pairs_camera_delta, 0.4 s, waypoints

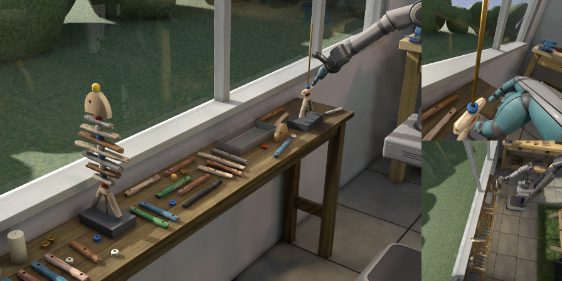R 418 -235 2306, -49 67 56, 42 -38 82, 24, tips 13 14 104, 13 65 105, 6 36 60. Base. Camera 957, 0 -91 -42

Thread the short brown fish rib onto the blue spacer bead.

position x=-24 y=+83 z=-91 rotation rx=+0.0 ry=+5.5 rz=+2.2 grip=+1 thumb thumb_x=+0 thumb_y=-1 thumb_z=+0 index index_x=+0 index_y=+1 index_z=+0 middle middle_x=+0 middle_y=+0 middle_z=+2 | base forward=+0 left=+0 turn_left=+0.0
